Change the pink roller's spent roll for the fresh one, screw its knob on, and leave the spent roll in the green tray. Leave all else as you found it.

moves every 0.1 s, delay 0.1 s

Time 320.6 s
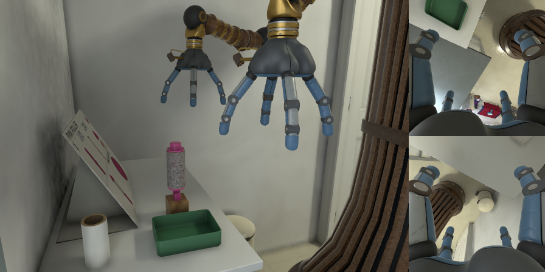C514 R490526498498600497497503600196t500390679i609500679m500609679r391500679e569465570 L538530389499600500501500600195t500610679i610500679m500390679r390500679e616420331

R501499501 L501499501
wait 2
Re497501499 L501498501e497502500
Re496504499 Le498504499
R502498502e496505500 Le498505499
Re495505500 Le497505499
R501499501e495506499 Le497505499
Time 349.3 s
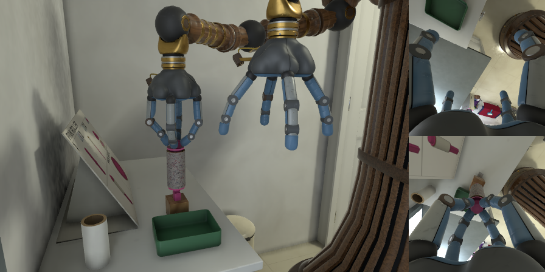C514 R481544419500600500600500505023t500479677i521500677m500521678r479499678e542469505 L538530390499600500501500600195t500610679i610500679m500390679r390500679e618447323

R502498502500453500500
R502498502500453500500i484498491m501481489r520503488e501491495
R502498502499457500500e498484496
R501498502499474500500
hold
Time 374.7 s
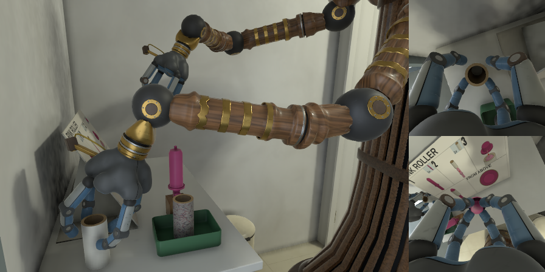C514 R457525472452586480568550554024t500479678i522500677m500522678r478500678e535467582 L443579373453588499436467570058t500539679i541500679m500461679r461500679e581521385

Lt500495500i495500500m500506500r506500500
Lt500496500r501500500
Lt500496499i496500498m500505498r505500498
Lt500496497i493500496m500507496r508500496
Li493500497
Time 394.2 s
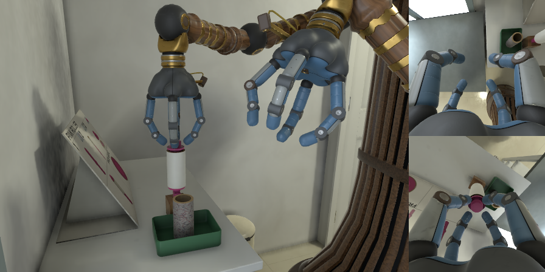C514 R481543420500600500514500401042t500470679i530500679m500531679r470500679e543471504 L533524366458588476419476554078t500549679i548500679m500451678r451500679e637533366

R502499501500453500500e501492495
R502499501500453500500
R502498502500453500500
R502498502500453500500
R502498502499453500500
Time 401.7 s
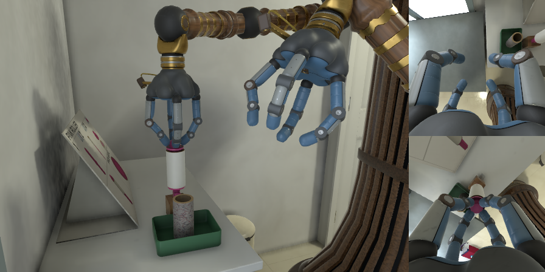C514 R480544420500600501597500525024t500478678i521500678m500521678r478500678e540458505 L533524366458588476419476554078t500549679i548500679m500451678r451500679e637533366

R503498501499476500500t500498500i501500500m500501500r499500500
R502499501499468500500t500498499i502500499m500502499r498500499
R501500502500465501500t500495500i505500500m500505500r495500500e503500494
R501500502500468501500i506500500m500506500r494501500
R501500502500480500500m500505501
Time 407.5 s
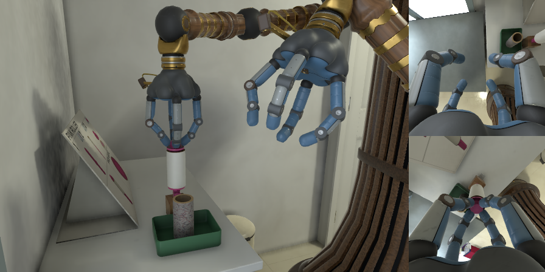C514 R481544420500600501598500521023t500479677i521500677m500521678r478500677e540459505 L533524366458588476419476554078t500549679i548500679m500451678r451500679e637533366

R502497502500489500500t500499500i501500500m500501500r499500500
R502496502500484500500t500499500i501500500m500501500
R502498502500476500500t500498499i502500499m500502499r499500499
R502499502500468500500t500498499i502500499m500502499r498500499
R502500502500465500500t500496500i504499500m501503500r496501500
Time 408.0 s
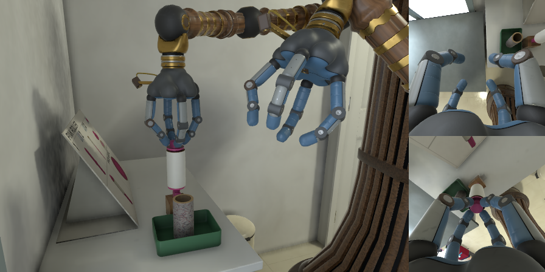C514 R480543420500600500589500546027t500477678i523501678m499524678r476499678e540458506 L533524366458588476419476554078t500549679i548500679m500451678r451500679e637533366

R502501502500468500500i504500500m501504500
R502500501500480500500i504500501m500503501e504499493
Rt500498501i503500501m500503501r498500501
Rt500498501
Ri502500501r498500501
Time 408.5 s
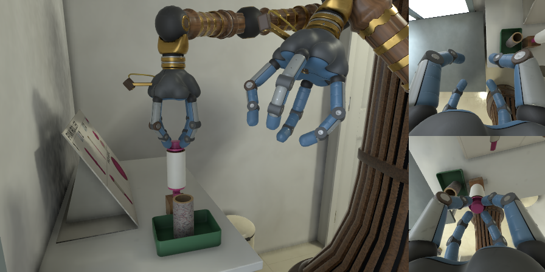C514 R481544419500600500560500580036t500473678i528500678m500528678r472500678e540458505 L533524366458588476419476554078t500549679i548500679m500451678r451500679e637533366

Rm500501500
Rt500499500m500501500
hold
R502500502
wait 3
Rt500504500i495500500m500496500r504500500
hold
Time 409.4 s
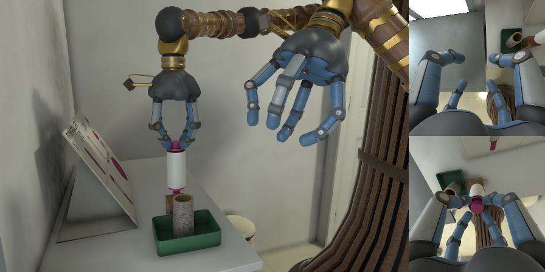C514 R481544420500600500560500580039t500470679i529500679m500529679r471500679e540458505 L533524366458588476419476554078t500549679i548500679m500451678r451500679e637533366

Rt500504500i495500500m500496500r505500500
Rt500504500i495500500m500495500r505500500
Rt500504500i496500500m500495500r505500500
Rt500501500i498500499m500499499r501500499
Rt500503498i492500496m500494496r507500496
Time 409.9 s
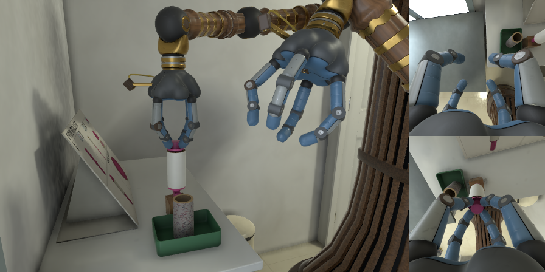C514 R481544420500600500560500580027t500477679i523500680m500523679r477500679e540458505 L533524366458588476419476554078t500549679i548500679m500451678r451500679e637533366

Rt500509495i484500491m500486492r515500492
Rt500513492i478500487m500479488r521500488
Rt500512493m500481490
R501498502499510500500i480500489
R501498502499529500500
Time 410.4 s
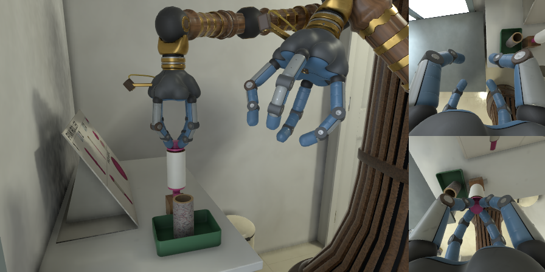C514 R481544420500600500562500579023t500479677i521500678m500521677r478500678e540458505 L533524366458588476419476554078t500549679i548500679m500451678r451500679e637533366

R502498502500543500500e504501493
R502498501500547500500t500511494
R501498501500536501500
R502499502500516501500
R502499502500504500500
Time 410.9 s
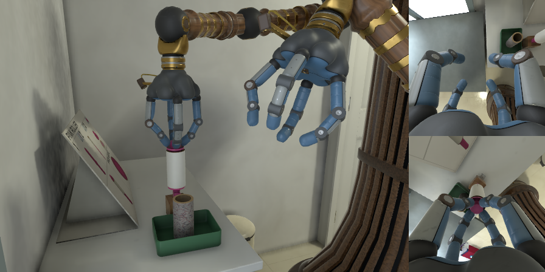C514 R481544420500600500598500522023t500479677i521500678m500521677r479500678e540459506 L533524366458588476419476553078t500549679i548500679m500451678r451500679e637533366

hold
hold
R502498501500497500500t500506497i490500495m500491495r510500495
R502498501500494500500t500499500i499500500m500499500r501500500
R501497502500489500500i501500500m500501500r499500500e503496493
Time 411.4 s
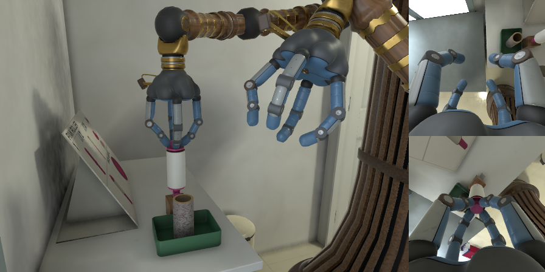C514 R481544420500600500597500523024t500478677i521500678m500522677r478500678e540459505 L533524366458588476419476554078t500549679i548500679m500451678r451500679e637533366

R501496502500484501500t500499500i501500500m500501500r499500500
R501496502500476501500t500499499i502500499m500502499r498500499
R502498502499468500500t500497499i502500499m500502499r498500499
R502500502500465499500t500497500i503500500m500503500r497500500
R502501502500468500500t500497501i505500501m500503501r496500501e504501493
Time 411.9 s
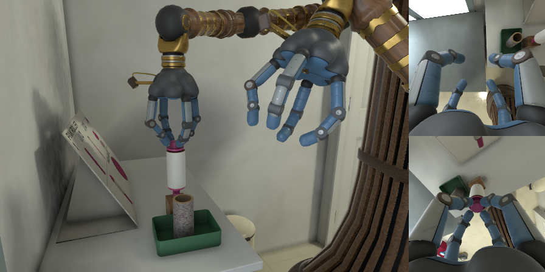C514 R480543420500600500578500563030t500475677i524500678m500524677r475499677e539457506 L533524366458588476419476554078t500549679i548500679m500451678r451500679e637533366

R502500501500480500500t500498501m500503501
R501499502t500498501m500503501r497501501
Rt500498501i502500500m500503501
Rt500498501
Rt500501501i497500500m500499501r502500500
Rt500504500i495500500m500496500r504500500
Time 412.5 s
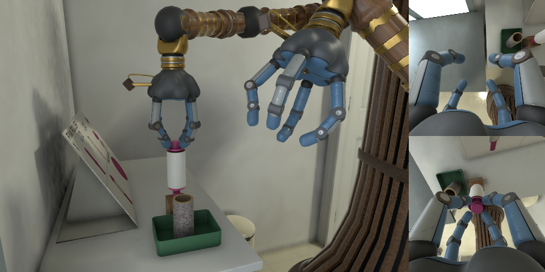C514 R480544420500600500560500580038t500471679i529500679m500529679r471500679e540457505 L533524366458588476419476554078t500549679i548500679m500451678r451500679e637533366

Rt500505500m500495500r505500500
Rt500505500i495500500m500495500r505500500
Rt500504500i495500500m500495500r505500500
Rt500502499i496500498m500496498r504500498
Rt500506497i490500495m500490495r510500495
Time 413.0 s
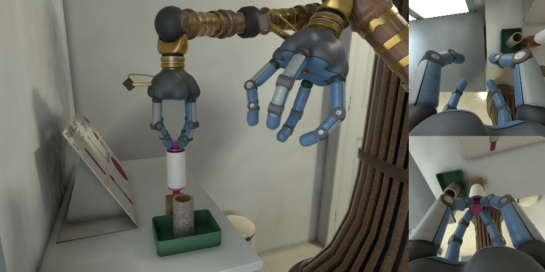C514 R480544420500600500560500580026t500477679i523500679m500523679r477500679e540457505 L533524366458588476419476554078t500549679i548500679m500451678r451500679e637533366

Rt500510494i484500491m500484491r516500491
R502498502500503500500t500512493i483500490m500483490r517500490
R502498502500519500500i483500490r517500490
R502498502500537501500m500483490r517500490
R502499502500545501500t500512494i482500490m500482490r518500490e503501495
R501499501499543500500t500512493i481500489r519500489
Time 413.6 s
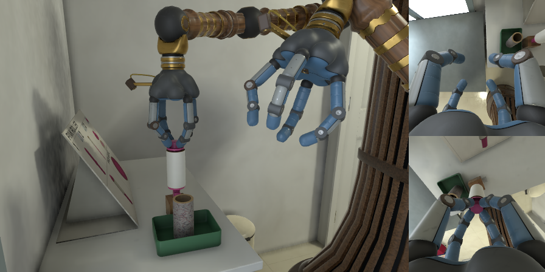C514 R480544420500600501581500559023t500479678i521500678m500522678r479500678e540458505 L533524366458588476419476554078t500549679i548500679m500451678r451500679e637533366

R501498501500527500500
R502498502500509500500
hold
hold
R502498501500500500500
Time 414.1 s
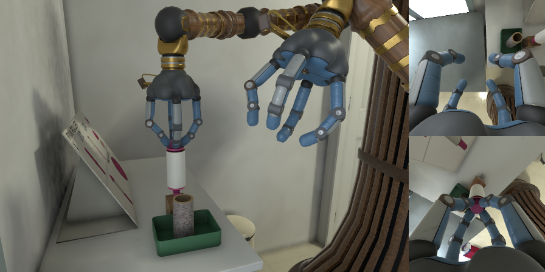C514 R480544420500600500598500521023t500479677i521500678m500521678r479500677e540458506 L533524366458588476419476554078t500549679i548500679m500451678r451500679e637533366

hold
R502498501500499500500t500506497i490500495m500490495r510500495
R502498502500496500500t500499500i499500500m500499500r501500500
R502497502500492500500i501500500m500501500r499500500
R501497502500487500500t500499500i501500500m500502500r499500500
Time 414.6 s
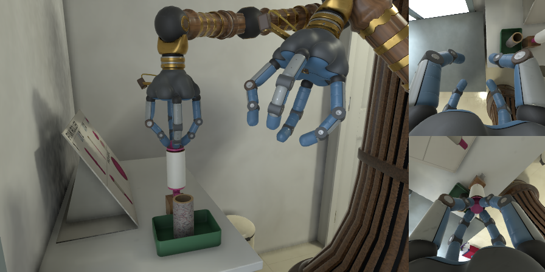C514 R481544420500600501597500524025t500478678i522500678m500522678r478500678e540458505 L533524366458588476419476554078t500549679i548500679m500451678r451500679e637533366

R502497502499480501500t500499499i502500499m500502499r498500499e501497497
R502499502499472501500t500497499i502500499m500502499r498500499 Le498499498
R501499502500467500500t500496500i504500500m500503500r496500500
R502501502500465500500e503502492
R502499501500473500500t500497501i504500501m500503501r497500501
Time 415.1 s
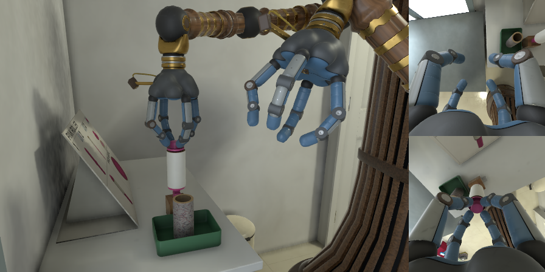C514 R480544420500600500578500563032t500474677i525500678m500525677r475500677e540458506 L533525366458588476419476553078t500549679i548500679m500451678r451500679e637533366

R502500502500487500500m500503501r498500501
Rt500498501r498500501
hold
Ri501500500
Rt500504500i496500500m500496500r505500500
hold
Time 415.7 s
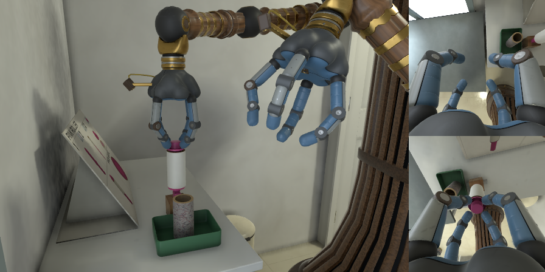C514 R481544420500600500560500580038t500471679i529500679m500529679r471500679e540457506 L533524366458588476419476554078t500549679i548500679m500451678r451500679e638533366

Rt500504500i496500500m500495500r505500500
Rt500504500i495500500m500495500r505500500
Rt500504500m500496500
Rt500502499i497500498m500497498r504500498
Rt500505497i492500495m500491495r510500494
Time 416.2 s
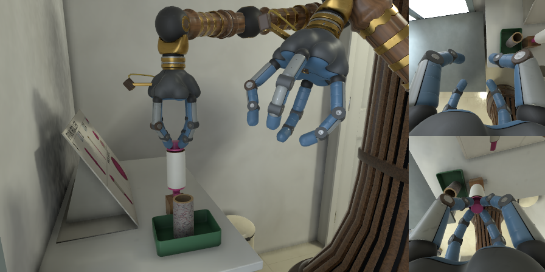C514 R481544420500600500560500580026t500477679i523500679m500523679r477500680e540457506 L533524366458588476419476554078t500549679i548500679m500451678r451500679e638533366

Rt500508495i486500492m500486492r515500491
R502498502500511500500t500509495
R502498502500530500500m500487493
R502498502500542500500i486500492m499486492r514500492e503500493
R502498502500546500500t500510495i483501491m499484491r516500491
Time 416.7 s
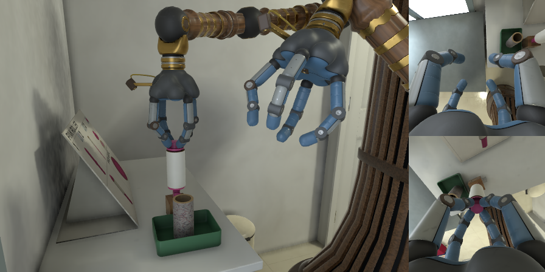C514 R481544420500600500581500559024t500479677i522499677m501522678r479500678e540458506 L533524366458588476419476554078t500549679i548500679m500451678r451500679e638533366

R501498501500536501500t500511494i482501490m499482490r518500490
R501498501500517500500i481501490r519500490
hold
Rt500509495i485501492m499485492r516500492
Rt500507496i488501494m499488494r512500493
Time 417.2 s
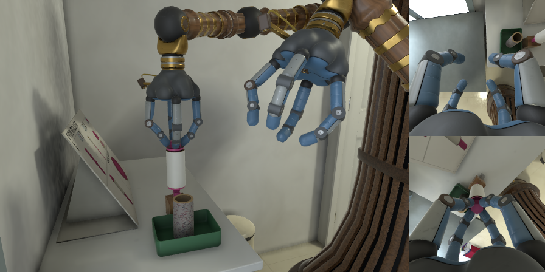C514 R480544420500600500598500521023t500479677i522500677m500521677r479500678e540458505 L533524366458588476419476554078t500549679i548500679m500451678r451500679e637533366

hold
Rt500506497i491501495m499491495r510500495
R502498502500498500500t500502499i497500499m500497499r504500499
R502498502500495500500t500499500i501500500m500501500r500500501
R502497502500489501500t500499500i501500500m500501500r499500500
R502497502500484501500t500498499i502500499m500501499r499500499
R502498502500476500500t500498500m500502500r498500499e503498494
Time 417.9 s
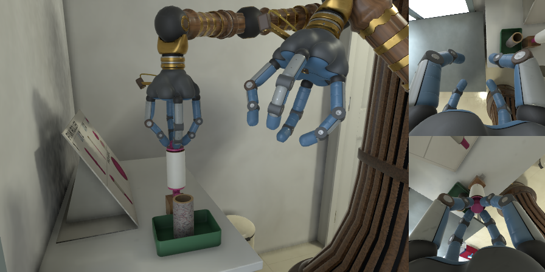C514 R480544420500600501595500530027t500477678i524500678m500523678r478500679e540458505 L533524366458588476419476554078t500549679i548500679m500451678r451500679e637533366

R502499502500468500500t500496500i503500500m500504500r496500500
R501499501499465500500t500498500m500503500r497500500
R501500501499468500500t500498500m500502500r496500500
R502500502500480500500t500498501i502500501m500502501
Ri502500501m500502501r497500501
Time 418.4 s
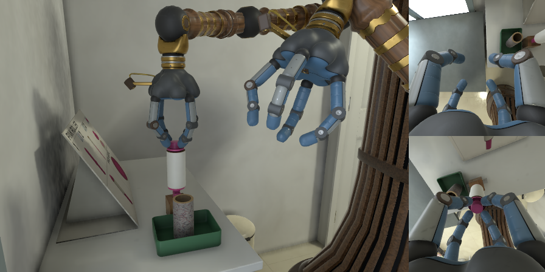C514 R480544420500600500565500576034t500473677i527500678m500527678r474500678e539458506 L533524366458588476419476554078t500549679i548500679m500451678r451500679e637533366

Rt500498501i502500501m500502501
Ri502500501
Rt500502500i498500500m500498500r502500500
Rt500504500i495500500m500495500r505500500
hold
Rt500504500i495500500m500495500r505500500
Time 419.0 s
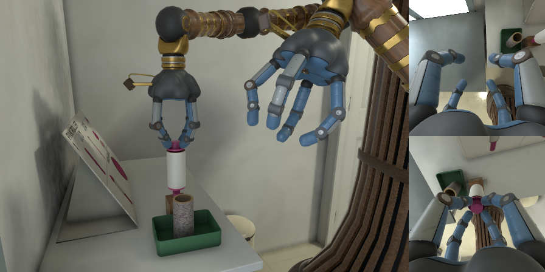C514 R481544420500600500560500580032t500474678i526500679m500526679r474500679e539458506 L533524366458588476419476554078t500549679i548500679m500451678r451500679e637533366

Rt500504500i496500500m500496500r505500500
Rt500501500i498500499m500498499r502500499
Rt500504498i492500496m500492496r508500496
Rt500509495i485500492m500485492r515500492
R501499501500503500500t500512493i482500490m500482490r519500489
R501499501500520500500t500511494e505499490
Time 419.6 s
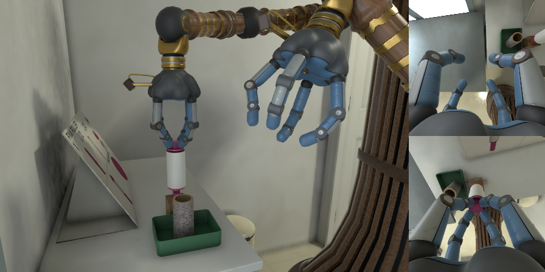C514 R480544420500600500561500580024t500478678i521500678m500521678r478499678e539458506 L533524366458588476419476554078t500549679i548500679m500451678r451500679e637533366

R502498502500538500500
R502498502500545500500t500508495i485501492m499486492r515500492
R502498502499543500500t500510495i483501491m499484491r517500491e502501495
R502498501500526500500t500512493i481501489m499482489r519500489
R501498502500509500500
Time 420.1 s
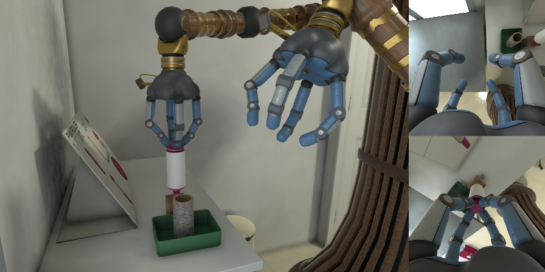C514 R480544420500600500597500524023t500478677i521499678m501521678r479500678e540457506 L533524366458588476419476554078t500549679i548500679m500451678r451500679e637533366

Rt500510495i484501491m499485492r516500491
R502498502t500507496i487501493m499488494r513500493
hold
hold
R501498501500497501500t500506497i490501495m499491495r510500495
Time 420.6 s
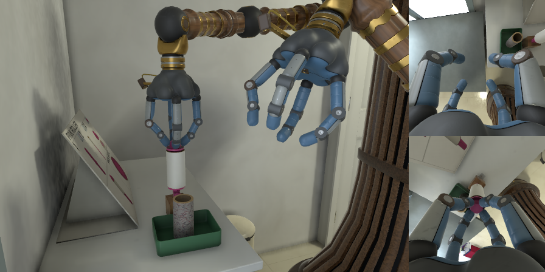C514 R480544420500600500598500521024t500478677i521499678m500521678r478500678e540457505 L533524366458588476419476554078t500549679i548500679m500451678r451500679e637533366

R502498501500494501500t500502499i497500498m500497498r504500498
R502498501500490500500t500499500i501500500m500501500r499500500
R502497502500484500500t500499500i501500500m500501500r499500500
R502498502500475500500t500498500i502500500m500501500r498500500
R502499502500468500500t500498500i502500500m500502500r498500500
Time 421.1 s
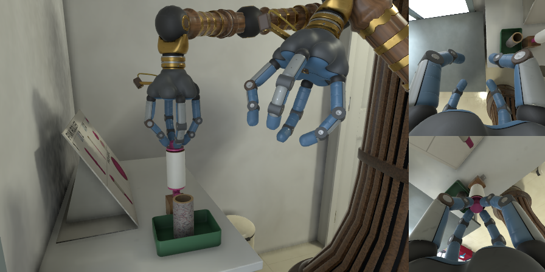C514 R480544420500600501591500541027t500476678i523500678m500523678r476499679e540457505 L533524366458588476419476554078t500549679i548500679m500451678r451500679e637533366

R502501502500466500500t500496500i503500500m500504500r497500500e503500493
R502501502500468500500t500498500
R502499501499480500500i503500500m500503500r497500500
Rt500499500i503500500m500503500r497501500
Rt500498501m500503501
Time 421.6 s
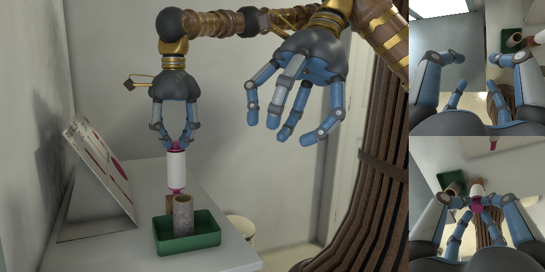C514 R481544420500600500560500580034t500473678i527500678m500527678r473499678e539457506 L533524366458588476419476554078t500549679i548500679m500451678r451500679e637533366

Ri502500501
Rt500501501i499500501m500499501r502500501
Rt500504500i496500500m500495500r504500500
Rt500505500i495500500r505500500
Rt500505500i495500500m500494500r506500500
Rt500504500i495500500m500495500r505500500
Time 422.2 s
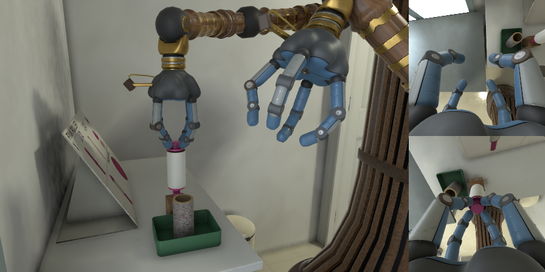C514 R481544420500600500560500580030t500476679i525500679m500525679r475500679e539457506 L533524366458588476419476554078t500549679i548500679m500451678r451500679e637533366

Rt500504498i494500497m500494497r506500497
Rt500508495i487500492m500486492r513500492
Rt500513492i480500488m500480488r520500488
R501498502500503500500t500513493m500480489
R501498502500519500500
R502498501500537500500
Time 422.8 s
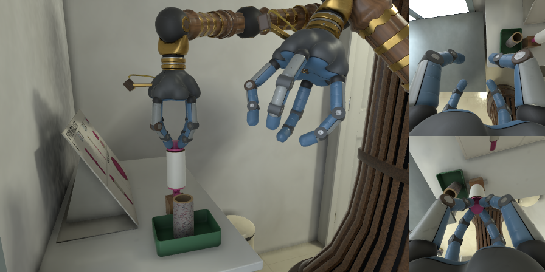C514 R480544420500600500562500579023t500479678i522500678m500521678r479500678e539457506 L533524366458588476419476554078t500549679i548500679m500451678r451500679e637533366

R502499501500545500500i481501489e505499492
R502499502500543500500
R501498502500527500500
hold
R502498501500501501500
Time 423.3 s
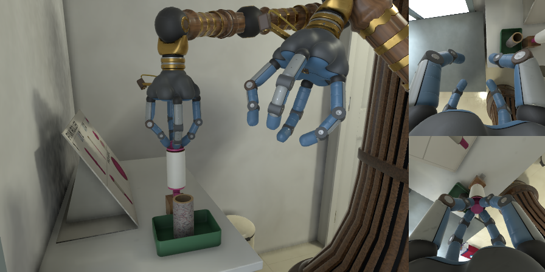C514 R480545420500600500598500522023t500479678i522500678m500521678r479500678e540457505 L533524366458588476419476553078t500549679i548500679m500451678r451500679e637533366

hold
R502498502500500500500
hold
hold
hold
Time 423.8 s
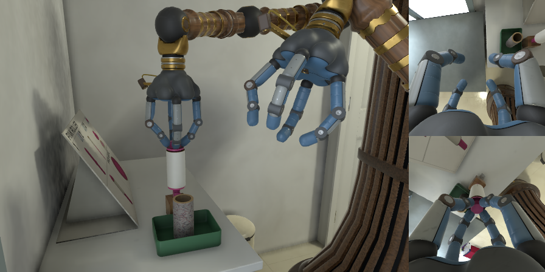C514 R480544420500600500598500521023t500479678i522500678m500521678r479500678e540457505 L533524366458588476419476554078t500549679i548500679m500451678r451500679e637533366

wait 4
R502497501500498500500t500506497i490500495m500490495r510500495
R502497501500494500500t500500499i499500500m500499500r501500500
R502497502500489500500t500499500i501500500m500501500r499500500
R501497502500484500500t500499500i501500500m500502500r499500500
R501497502500476500500t500498500i502500499m500502499r498500499
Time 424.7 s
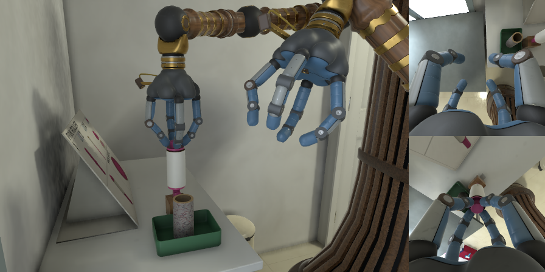C514 R481544420500600501594500533027t500477678i523500678m500523679r477500678e540457505 L533524366458588476419476554078t500549679i548500679m500451678r451500679e637533366

R502499502500469500500t500497499i502500499m500502499r498500499
R502501502500465500500t500497500i504500500m500503500r496500500e503500495
R502501502499467500500t500497501m500504501r495500501
R501498502499480500500t500497501i503500501m500504501
Rt500497501i502500501r497500501
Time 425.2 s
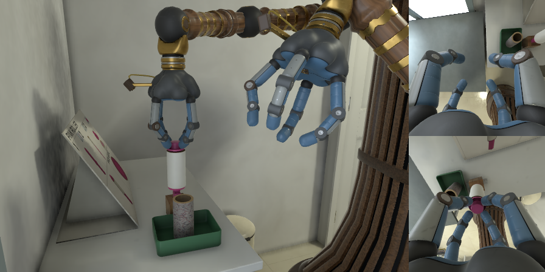C514 R480544420500600500561500579034t500473678i527500678m500527678r473500678e539457505 L533524366458588476419476554078t500549679i548500679m500451678r451500679e637534365

hold
Ri502500500
R502499501t500502500i498500500m500497500r502500500
Rt500505500i496500500m500495500r505500500
hold
R502499502500500501500t500505500i495500500m500495500r505500500
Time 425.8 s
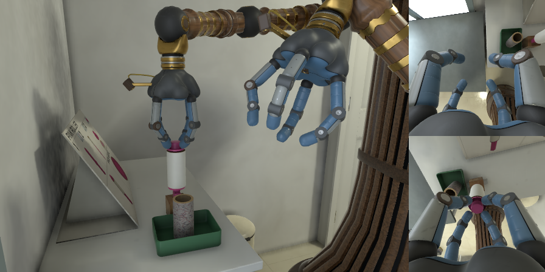C514 R480544420500600500560500580035t500473679i527500679m500527679r473500679e539457506 L533524366458588476419476554078t500549679i548500679m500451678r451500679e637534365

Rt500504500i495500500m500495500r505500500
Rt500502499i497500499m500497499r503500499
Rt500507496i490500494m500489494r511500494
Rt500512493i483500490m500482489r518500489
R501498501500503500500t500514492i480500488m500479488r520500488
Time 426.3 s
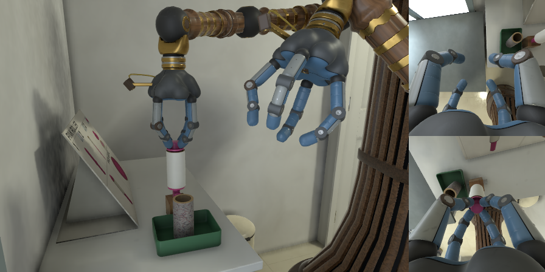C514 R481544420499600500560500580024t500478678i522500678m500522678r478500678e539457506 L533524366458588476419476554078t500549679i548500679m500451678r451500679e637534365

R501498502500520500500t500513493i481501489m500480489
R502498502500538500500m500481489e504500490
R502499502500545500500r519500490
R502498501500543500500
R502499502500527500500
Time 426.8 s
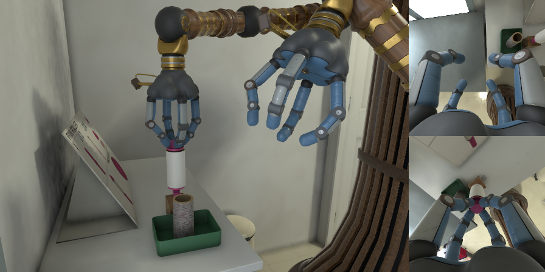C514 R480544420500600500593500536023t500479678i522499677m500521678r479500678e540457505 L533524366458588476419476553078t500549679i548500679m500451678r451500679e637533366

hold
hold
hold
R502498501500497500500t500506497i490500495m500490495r510500495
R502498501500494500500t500501500i499500500m500499500r501500500
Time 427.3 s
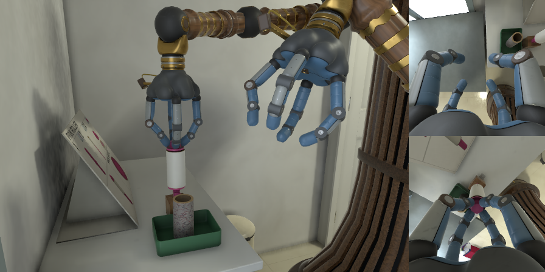C514 R480544420500600500598500522023t500479678i522500677m500521678r479500678e540457505 L533524366458588476419476554078t500549679i548500679m500451678r451500679e637533366

R502498502500490500500t500499500i501500500m500501500r499500500
R502498502500484500500t500498500i501500500m500501500r499500500
R502498502500476500500t500498499i502500499m500502499r498500499e503498494
R502499502500468500500t500498499i502500499m500502499r498500499
R501499501499465501500t500497499i504500499m500504499r496500499
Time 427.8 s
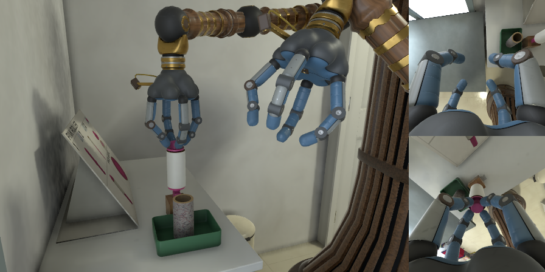C514 R481544420500600501586500552029t500476678i524500678m500524678r477500678e540457505 L533524366458588476419476554078t500549679i548500679m500451678r451500679e637533366

R502500501499468500500t500497500i503500500m500504500r496500500
R502500502500480500500t500497501i503500501m500503501r496500501
Rt500497501m500502501
Rt500498501i502500501m500502501r498500501
Ri502500501
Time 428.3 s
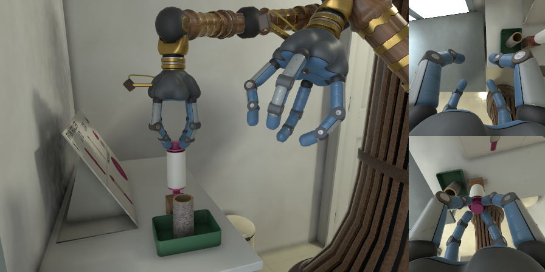C514 R481544420500600500560500580038t500471678i528500678m500528678r472499678e539458505 L533524366458588476419476554078t500549679i548500679m500451678r451500679e637534365

Rt500501501i499500501m500498501r502501501
Rt500504501i497500501m500496501r504501501
Rt500504500i496500500m500495500r505500500
Rt500506500i495500500m500494500r506500500
Rt500505500i495500500m500495500
Rt500502499i497500499m500497498r503500498
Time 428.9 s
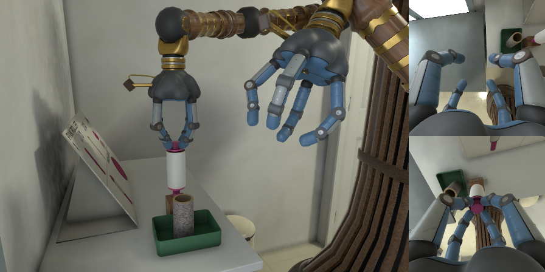C514 R481545420500600500560500580028t500477679i525500679m500524679r477500679e539458505 L533524366458588476419476554078t500549679i548500679m500451678r451500679e637534365

Rt500506496i490500495m500490494r510500494
Rt500511493i484500490m500482490r517500490
R501498502500503500500t500513493i480500489m500480489r520500489
R502498502500520500500t500513493m500480489r520500489e504498493
R502498502500537500500m500480489
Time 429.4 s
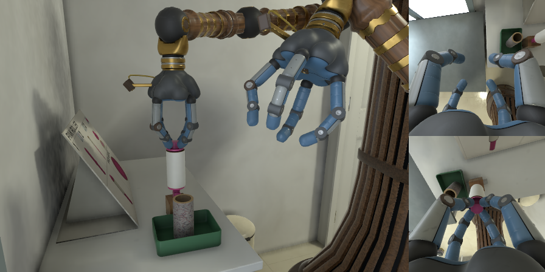C514 R480545420500600500565500576023t500478678i522500678m500521678r479500678e540458505 L533524366458588476419476554078t500549679i548500679m500451678r451500679e637534365

R501498502500545501500t500513493
R502499502500543500500i480501489
R502499502500527500500e504500493
hold
hold
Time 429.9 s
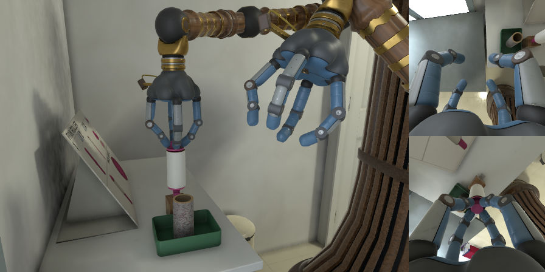C514 R481545420500600501598500521023t500479678i522500678m500521678r480500678e540457505 L533524366458588476419476554078t500549679i548500679m500451678r451500679e637533366

R502498501
hold
Rt500510495i485501492m500485492r515500493
R502498502499498500500t500503499i495500498m500495498r505500498
R501497502499495500500t500499500i501500500m500501500r499500500
